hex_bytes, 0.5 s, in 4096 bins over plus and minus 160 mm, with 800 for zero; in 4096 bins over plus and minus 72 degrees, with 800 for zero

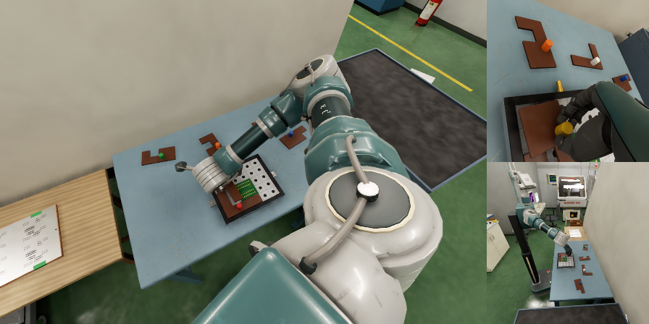R -58 664 339, 5 100 -7, 28 6 96, 11, tips 15 32 124, 24 58 126, 6 57 125, -10 43 56, -22 42 51. Base. Head -44 58. Camera 726, 0 85 53, 100 0 0

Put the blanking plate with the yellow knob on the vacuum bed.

81F814884808840843FFF800800800800800800800800800800800800800800800800800800800800
